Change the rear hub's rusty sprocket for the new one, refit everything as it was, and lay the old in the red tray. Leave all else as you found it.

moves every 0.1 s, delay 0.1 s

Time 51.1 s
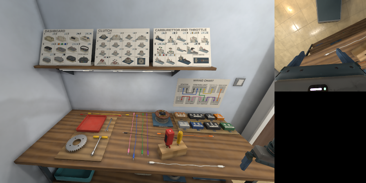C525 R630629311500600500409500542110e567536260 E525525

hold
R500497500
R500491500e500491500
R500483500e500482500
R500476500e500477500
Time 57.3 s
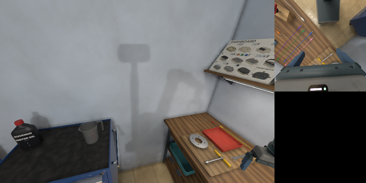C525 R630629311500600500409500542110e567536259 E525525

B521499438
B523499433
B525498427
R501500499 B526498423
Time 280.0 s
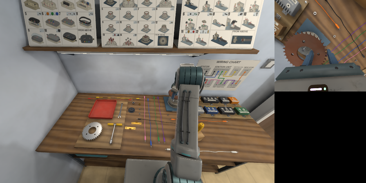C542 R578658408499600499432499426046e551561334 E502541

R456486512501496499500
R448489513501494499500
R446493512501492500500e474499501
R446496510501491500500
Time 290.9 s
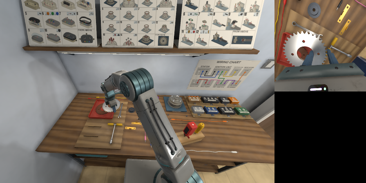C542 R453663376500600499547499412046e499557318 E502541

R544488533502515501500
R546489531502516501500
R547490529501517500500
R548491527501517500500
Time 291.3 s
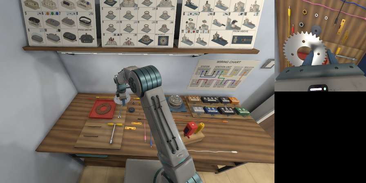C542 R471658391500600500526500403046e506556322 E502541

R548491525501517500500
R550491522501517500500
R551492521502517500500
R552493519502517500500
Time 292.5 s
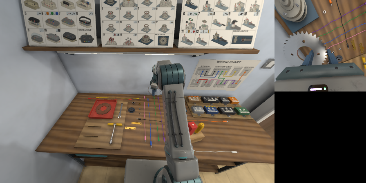C542 R535653412500600500457500410046e531558332 E502541

R556498500501512500500
R555500497501511500500
R555502495501509499500
R553504493501508499500e519505504
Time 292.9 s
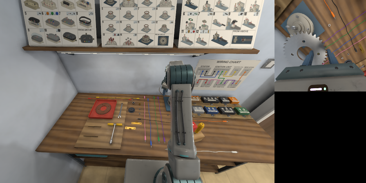C542 R562654412499600500440499420046e541560334 E502541

R548507492501507499500
R537511493501505499500
R526515495501503499500
R513519498
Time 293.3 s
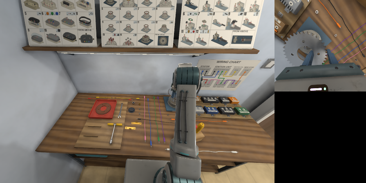C542 R580658410499600500433499426046e549562336 E502541

R504523499
R499520500
R499514499
R500506500
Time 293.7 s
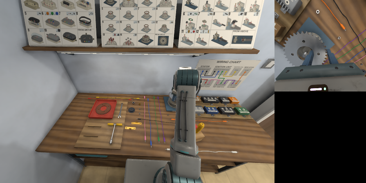C542 R582668410500600500433500426046e552567338 E502541

hold
hold
hold
R500499499501501499500
R500500499501502499500
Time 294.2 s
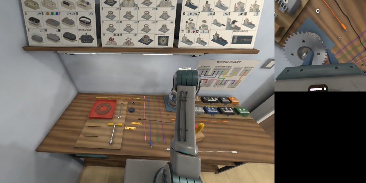C542 R582669410500600500433500426046e552567339 E502541

R500501500
R500501500
R500502500
R500502500
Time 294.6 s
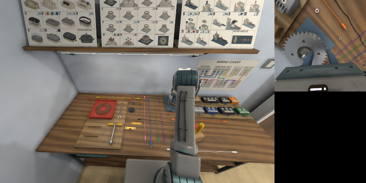C542 R582671409500600500431500427046e552568339 E502541

R500501499
R500500499
R500500499
R500500499
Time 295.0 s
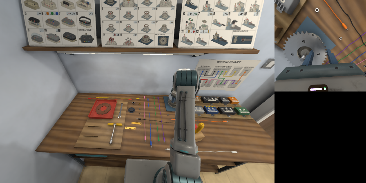C542 R582672409500600500432500427046e552568339 E502541

R500500499
hold
hold
R500500499
R500502499
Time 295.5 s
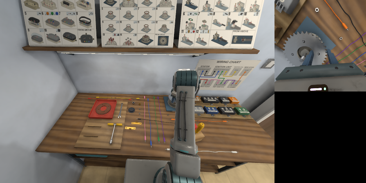C542 R582673409500600500431500427046e552569340 E502541

R500503500
R500502500
hold
R500500500500500500510
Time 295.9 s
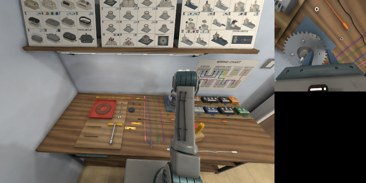C542 R582675409500600500431500427046e552570340 E502541

R500500500500500500504
hold
hold
R501502500
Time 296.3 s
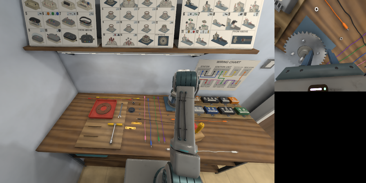C542 R582674410500600500431500427050e553570341 E502541

hold
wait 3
R501494500
R501485500
R498471499
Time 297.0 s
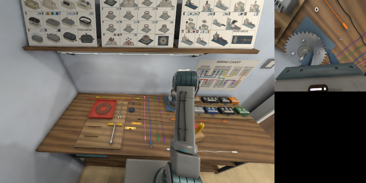C542 R582673409500600500432500427050e552569340 E502541

R494461498500499500467
R484461493500497500500
R475464490500496500500
R465471485500495500500
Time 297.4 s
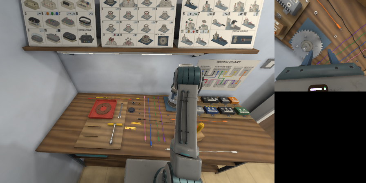C542 R579660408500600500433500426050e550562335 E502541

R457480482499493500500e476476479
R453490480499491500500e476479480
R451498479500491500500e479482481
R452504478500490500500e481485482
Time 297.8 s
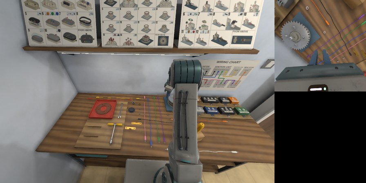C542 R560650400500600500442500418017e541551325 E502541

R453508478499489500500
R453512478499488500500
R453515478500488501500
R455517477500488501500
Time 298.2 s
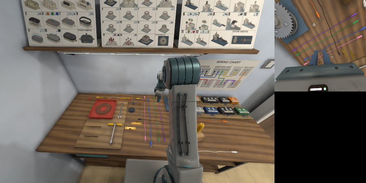C542 R539655390501600500456500410017e533546318 E502541

R456519477500488500500
R457522478500488500500
R458524478500488500500
R460527478499489500500
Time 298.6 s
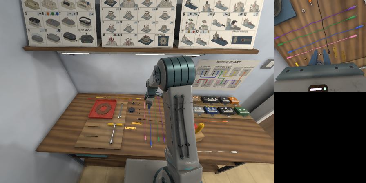C542 R523662381500600501471501404017e527544316 E502541

R461529478499490500500
R463532479500491500500
R466534480500491501500
R472534484500493501500e479515512
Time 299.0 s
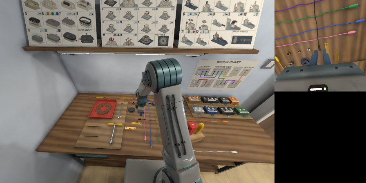C542 R506674372501600500486500401017e519547318 E502541

R480532489500494500500
R489524493500496500500
R495517497500498500500
R499508499
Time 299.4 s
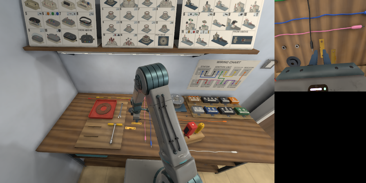C542 R497688366500600500495500400017e512554323 E502541

hold
hold
hold
R500505501
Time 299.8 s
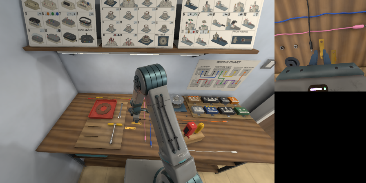C542 R497690366500600500495500400017e511555324 E502541

R500510501
R500512500
R500511500
hold
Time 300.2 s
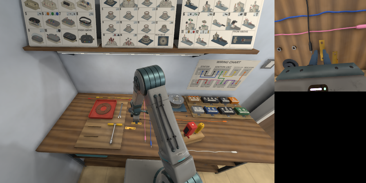C542 R497693366500600500495500400017e510557326 E502541

hold
R500500500
R500500500500500501483
hold
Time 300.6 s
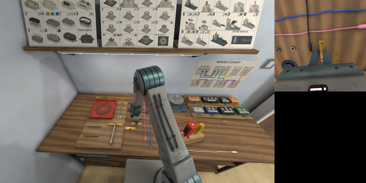C542 R497695366500600500495500400014e510558327 E502541

hold
hold
R500496500
R501488500
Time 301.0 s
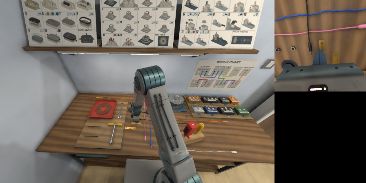C542 R497695366500600500495500400001e511558327 E502541

R505477504
R512467509
R520462515
R527461521
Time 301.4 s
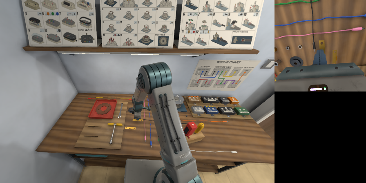C542 R499686368500600500495500400001e514553323 E502541

R532463524
R535466527
R537469527
R538471528e515498499
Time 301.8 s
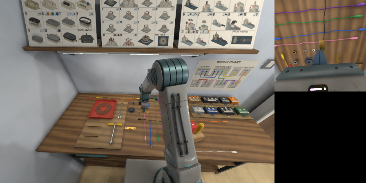C542 R514668380499600500495500400001e524547319 E502541

R540473528e514500502
R541475529e517502506
R543478529
R543480529
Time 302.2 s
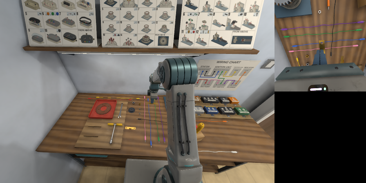C542 R531657392499600500495500400001e532547320 E502541

R543482529
R545483529
R546486529
R547489529
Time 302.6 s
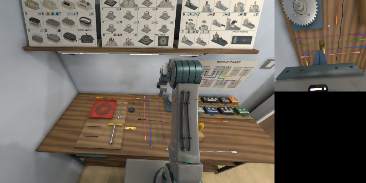C542 R549649405499600500496500400001e540551325 E502541

R547493528
R548497528
R548502527
R548508526
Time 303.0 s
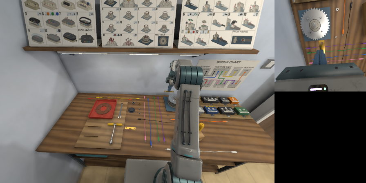C542 R570647417499600500496500400001e550561334 E502541

R544518524
R539528521
R530535516
R520539510
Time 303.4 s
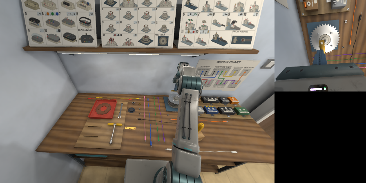C542 R588656427499600500496500400001e561578344 E502541

R510534505
R504525503
R501514501
R500506500
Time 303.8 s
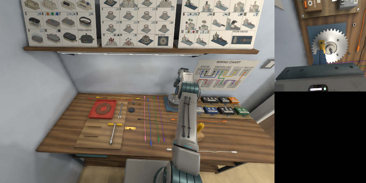C542 R592669429499600500496500400001e565589348 E502541

hold
hold
R499501500500500499500
R499503500
R500505500
